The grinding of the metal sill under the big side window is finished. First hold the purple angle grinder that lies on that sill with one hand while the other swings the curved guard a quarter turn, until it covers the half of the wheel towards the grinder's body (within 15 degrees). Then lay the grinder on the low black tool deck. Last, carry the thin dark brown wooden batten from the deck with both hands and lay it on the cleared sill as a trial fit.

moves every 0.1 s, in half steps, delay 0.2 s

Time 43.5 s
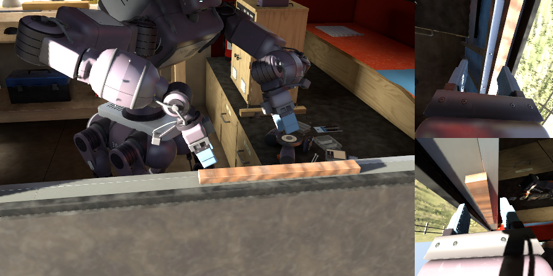C528 R500628468541591506485501599060e402555473 L560621498539587471513463408060e578604586

R456470531e445504538 L505496522
R464478526
R479488515
hold
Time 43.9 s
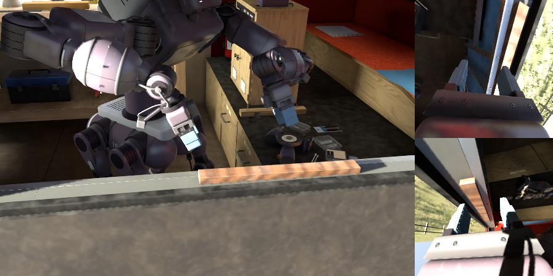C528 R491620475542591506485501599060e390554482 L561620505539587471513464408060e582605592

R500500500
hold
hold
hold
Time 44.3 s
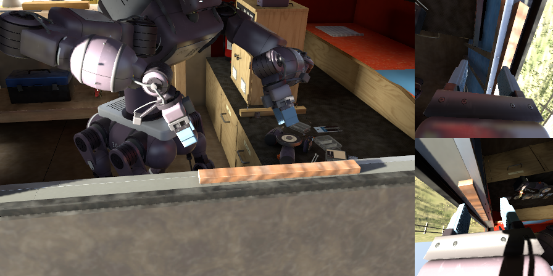C528 R489619476541591506485500599060e386554484 L561620505539588472513464408060e582605592

hold
hold
hold
hold
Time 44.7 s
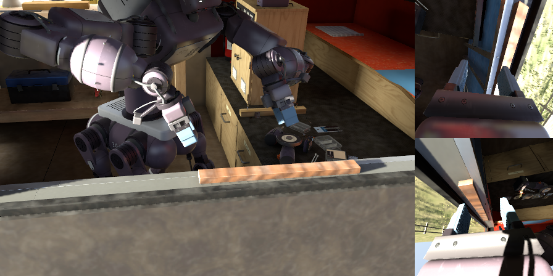C528 R489619476541591506485500599060e386554484 L561620505539587472513464408060e582605592

hold
hold
hold
hold
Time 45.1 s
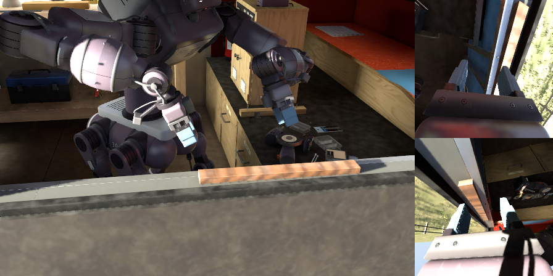C528 R489619476541591506485500599060e387554484 L561620505539587472513464408060e582605592

done
